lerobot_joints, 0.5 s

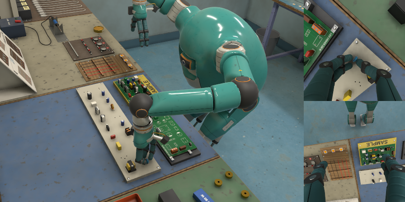R joints 145 64 -70 119 125 -98 1, 362 -86 207, 0 0 -100, 0 100 0, 126, tips 0 -75 146, 12 74 147, -12 74 147. L joints 119 93 -91 87 -74 88 62, 517 440 30, -10 -1 -99, 72 69 -8, 7, tips 0 13 145, 12 -12 147, -12 -12 147. Torso joints 327. Base. Camera 802 1104 834, -32 -72 -61, -93 37 5
{"right_j1.pos": 144.6, "right_j2.pos": 64.1, "right_j3.pos": -70.2, "right_j4.pos": 118.7, "right_j5.pos": 125.2, "right_j6.pos": -97.8, "right_j7.pos": 0.9, "right_grip.pos": 100, "right_thumb_x.pos": 0.0, "right_thumb_y.pos": -74.9, "right_thumb_z.pos": 145.6, "right_index_x.pos": 11.5, "right_index_y.pos": 73.6, "right_index_z.pos": 146.7, "right_middle_x.pos": -11.5, "right_middle_y.pos": 73.6, "right_middle_z.pos": 146.7, "left_j1.pos": 118.8, "left_j2.pos": 93.0, "left_j3.pos": -91.2, "left_j4.pos": 87.0, "left_j5.pos": -73.6, "left_j6.pos": 88.2, "left_j7.pos": 62.3, "left_grip.pos": 6, "left_thumb_x.pos": 0.0, "left_thumb_y.pos": 12.6, "left_thumb_z.pos": 145.3, "left_index_x.pos": 11.5, "left_index_y.pos": -12.3, "left_index_z.pos": 146.8, "left_middle_x.pos": -11.5, "left_middle_y.pos": -11.6, "left_middle_z.pos": 147.1, "t1.pos": 327.4, "forward.pos": 0.0, "left.pos": 0.0, "turn_left.pos": 0.0}

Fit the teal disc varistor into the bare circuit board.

{"right_j1.pos": 144.6, "right_j2.pos": 64.1, "right_j3.pos": -70.2, "right_j4.pos": 118.7, "right_j5.pos": 125.2, "right_j6.pos": -97.8, "right_j7.pos": 0.9, "right_grip.pos": 100, "right_thumb_x.pos": 0.0, "right_thumb_y.pos": -74.9, "right_thumb_z.pos": 145.6, "right_index_x.pos": 11.5, "right_index_y.pos": 73.6, "right_index_z.pos": 146.8, "right_middle_x.pos": -11.5, "right_middle_y.pos": 73.6, "right_middle_z.pos": 146.8, "left_j1.pos": 118.5, "left_j2.pos": 92.9, "left_j3.pos": -91.2, "left_j4.pos": 86.9, "left_j5.pos": -73.7, "left_j6.pos": 87.8, "left_j7.pos": 62.3, "left_grip.pos": 0, "left_thumb_x.pos": 0.0, "left_thumb_y.pos": 7.2, "left_thumb_z.pos": 145.3, "left_index_x.pos": 11.5, "left_index_y.pos": -6.8, "left_index_z.pos": 146.2, "left_middle_x.pos": -11.5, "left_middle_y.pos": -5.4, "left_middle_z.pos": 146.2, "t1.pos": 327.4, "forward.pos": 0.1, "left.pos": 0.1, "turn_left.pos": 0.0}
